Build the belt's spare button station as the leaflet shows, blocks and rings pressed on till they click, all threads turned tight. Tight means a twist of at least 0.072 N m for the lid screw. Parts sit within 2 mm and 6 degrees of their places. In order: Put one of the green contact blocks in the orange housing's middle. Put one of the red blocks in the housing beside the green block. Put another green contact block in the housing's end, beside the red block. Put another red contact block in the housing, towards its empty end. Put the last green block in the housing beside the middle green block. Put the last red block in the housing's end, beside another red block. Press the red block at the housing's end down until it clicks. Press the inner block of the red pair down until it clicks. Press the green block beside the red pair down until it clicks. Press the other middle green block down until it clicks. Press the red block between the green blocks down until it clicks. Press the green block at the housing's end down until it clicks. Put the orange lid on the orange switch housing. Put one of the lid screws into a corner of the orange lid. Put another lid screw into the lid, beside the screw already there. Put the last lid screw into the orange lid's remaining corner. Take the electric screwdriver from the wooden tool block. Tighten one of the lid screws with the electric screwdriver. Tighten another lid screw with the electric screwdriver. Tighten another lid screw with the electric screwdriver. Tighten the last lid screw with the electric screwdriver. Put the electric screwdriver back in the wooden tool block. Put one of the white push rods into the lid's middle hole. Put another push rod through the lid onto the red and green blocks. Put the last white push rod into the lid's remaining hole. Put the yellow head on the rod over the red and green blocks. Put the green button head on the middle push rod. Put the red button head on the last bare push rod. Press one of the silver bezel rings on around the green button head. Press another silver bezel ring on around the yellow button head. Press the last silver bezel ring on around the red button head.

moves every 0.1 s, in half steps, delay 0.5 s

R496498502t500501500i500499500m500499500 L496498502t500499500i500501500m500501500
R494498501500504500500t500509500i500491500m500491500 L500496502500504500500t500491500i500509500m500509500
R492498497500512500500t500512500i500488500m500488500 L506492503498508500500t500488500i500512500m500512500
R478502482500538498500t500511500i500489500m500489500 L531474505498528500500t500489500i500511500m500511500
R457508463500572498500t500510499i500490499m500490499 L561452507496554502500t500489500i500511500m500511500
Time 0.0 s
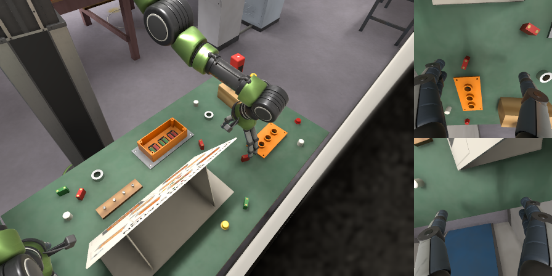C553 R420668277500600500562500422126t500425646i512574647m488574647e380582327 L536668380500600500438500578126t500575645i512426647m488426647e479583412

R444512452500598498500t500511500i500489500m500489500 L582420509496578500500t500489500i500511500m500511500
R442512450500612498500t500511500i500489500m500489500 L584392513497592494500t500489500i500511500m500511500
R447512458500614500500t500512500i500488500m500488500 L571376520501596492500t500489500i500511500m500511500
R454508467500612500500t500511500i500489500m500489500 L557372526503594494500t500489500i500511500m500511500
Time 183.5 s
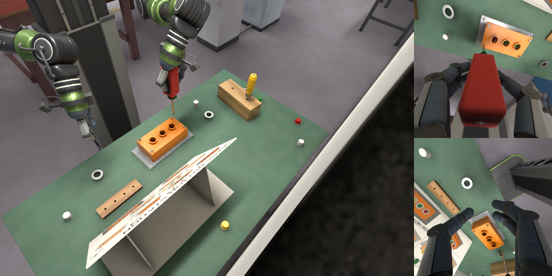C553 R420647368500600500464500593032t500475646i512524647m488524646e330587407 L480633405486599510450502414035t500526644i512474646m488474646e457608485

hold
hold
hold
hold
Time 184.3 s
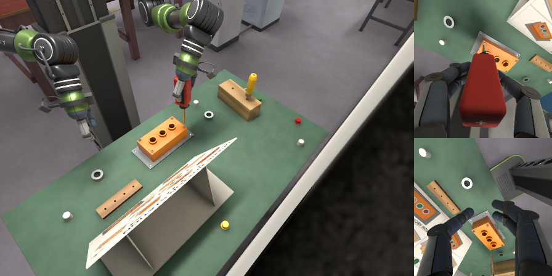C553 R420647368500600500464500593032t500475646i512524647m488524646e330587407 L488634398485599508464502407035t500526644i512474646m488474646e460608479

L500516500498500500500
L500520500
L500518500
L500510500
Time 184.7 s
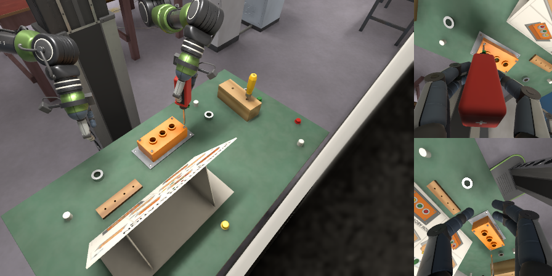C553 R420648368500600500464500593032t500475646i512524647m488524646e330587407 L488634398485598508464502407035t500526644i512474646m488474646e460608479

hold
L498500502
hold
hold
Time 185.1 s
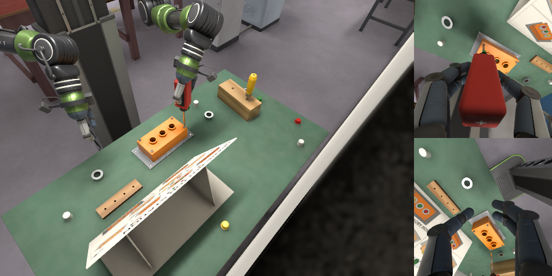C553 R420648368500600500464500593032t500475646i512524647m488524646e330587407 L488638397484599507464501407035t500526644i512474646m488474646e459608480

hold
L500504500
L500506500
L500508502
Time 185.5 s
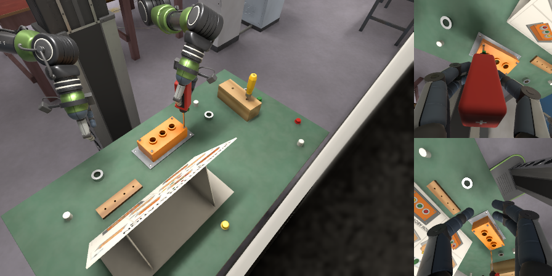C553 R420648368500600500464500593032t500475646i512524647m488524646e330587407 L488638398484599507464501407035t500526644i512474646m488474646e459608480

L500508502
hold
hold
hold
L500510502
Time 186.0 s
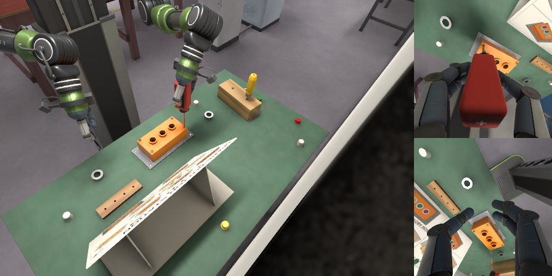C553 R420647368500600500464500593032t500475646i512524647m488524646e330587407 L488638397484599507464501407035t500526644i512474646m488474646e459608480

hold
hold
hold
L500510502
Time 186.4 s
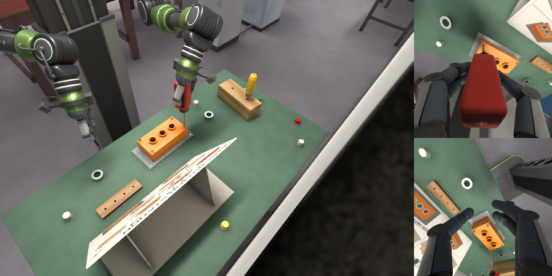C553 R420648368500600500464500593032t500475646i512524647m488524646e330587407 L488638397485599507464501407035t500526644i512474646m488474646e459608480

hold
hold
L502510502
hold
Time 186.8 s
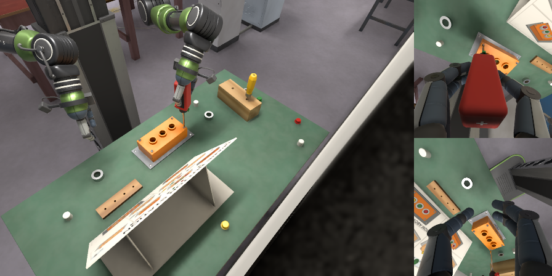C553 R420648368500600500464500593032t500475646i512524647m488524646e330587407 L488639397485599507464501407035t500526644i512474646m488474646e459608480

L500510502
L500512502
hold
hold
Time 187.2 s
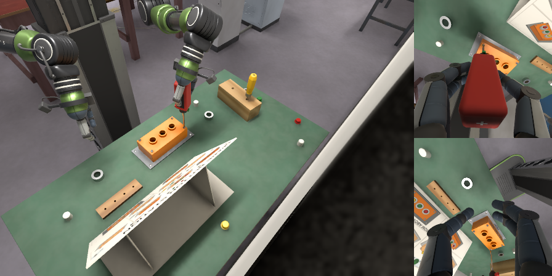C553 R420648368500600500464500593032t500475646i512524647m488524646e330587407 L488639397485599507464501407035t500526644i512474646m488474646e459608480

hold
hold
L500512502
hold
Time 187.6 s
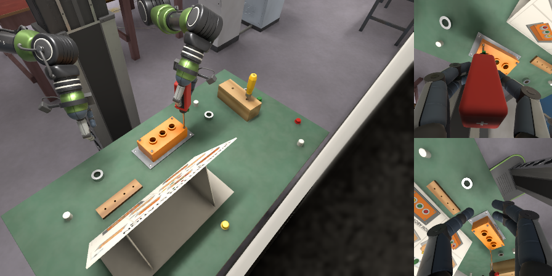C553 R420647368500600500464500593032t500475646i512524647m488524646e330587407 L488639397485599507464501407035t500526644i512474646m488474646e459608480

hold
L500512504
hold
hold
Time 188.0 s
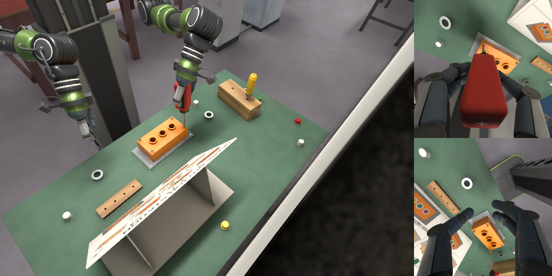C553 R420648368500600500464500593032t500475646i512524647m488524646e330587407 L488639397485599507464501407035t500526644i512474646m488474646e459608480

hold
hold
hold
hold
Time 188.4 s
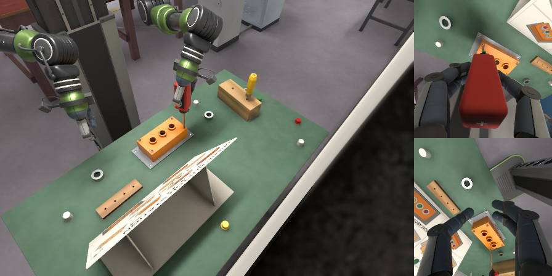C553 R420648368500600500464500593032t500475646i512524647m488524646e330587407 L488639397485599507464501407035t500526644i512474646m488474646e459608480

hold
hold
hold
hold
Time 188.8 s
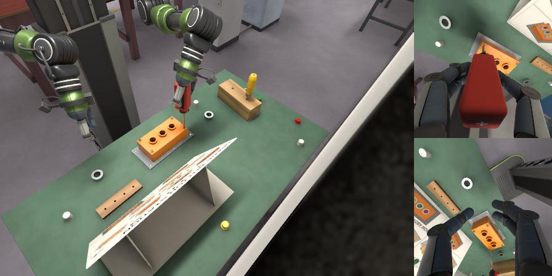C553 R420647368500600500464500593032t500475646i512524647m488524646e330587407 L488639397484599507464501407035t500526644i512474646m488474646e459608480

hold
hold
L502504502
L500498502500502500500
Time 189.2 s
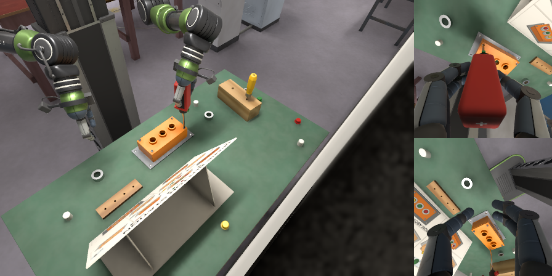C553 R420647368500600500464500593032t500475646i512524647m488524646e330587407 L488639397484599506465500406035t500526644i512473646m488474646e459608480

L502486502500496500500
L502472502500492500500
L496460496500496500500
L484452484500504500500t500464482i500529489m500529489
L457472457500514500500
L431490425500520500500
L404496398500530500500
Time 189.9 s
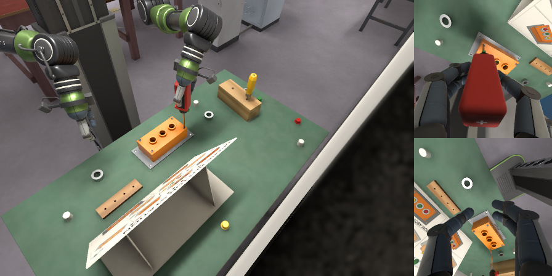C553 R420648368500600500464500593032t500475646i512524647m488524646e330587407 L488638397484598506469500405035t500526645i512474646m488474646e458608481

L390494384500538500500
L395490391500538500500
L411492409498534502500
L446500448
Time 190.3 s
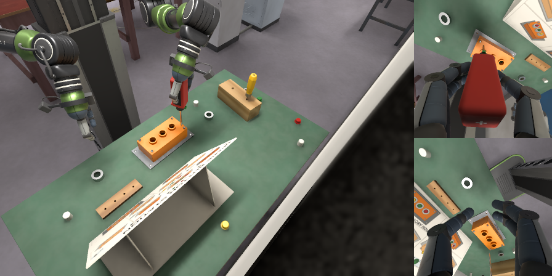C553 R420647368500600500464500593032t500475646i512524647m488524646e330587407 L482633391484599507463501407035t500526644i512473646m488474646e462609476

L478510480498510502500
L496512500
hold
hold
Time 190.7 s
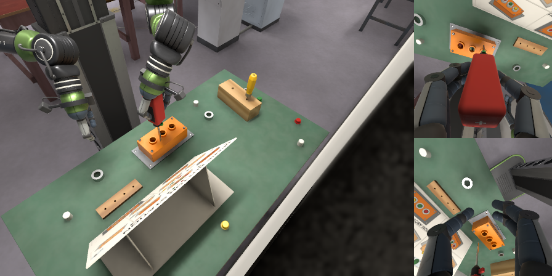C553 R420648367500600500464500593032t500475646i512524647m488524646e330587407 L463632371487599511442501418035t500526644i512473646m488474646e467608460

hold
hold
hold
hold
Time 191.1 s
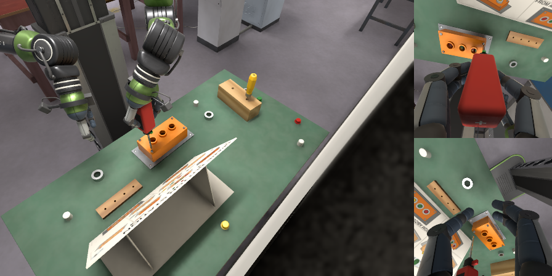C553 R420648368500600500464500593032t500475646i512524647m488524646e330587407 L462634370486598511440501420035t500526644i512473646m488474646e467608458

hold
hold
hold
hold
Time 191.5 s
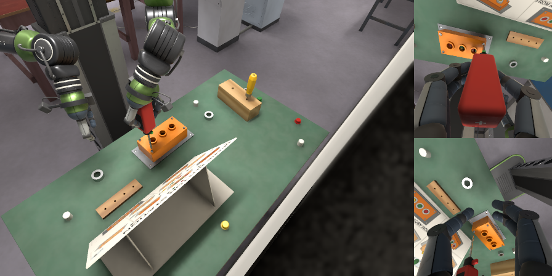C553 R420648368500600500464500593032t500475646i512524647m488524646e330587407 L462634370486598511440501420035t500526644i512473646m488474646e467608458

hold
L500496504
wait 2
L500498502
hold
L500500502
L500506502
L498516502500498498500
L498520502
L498518502
L500512502
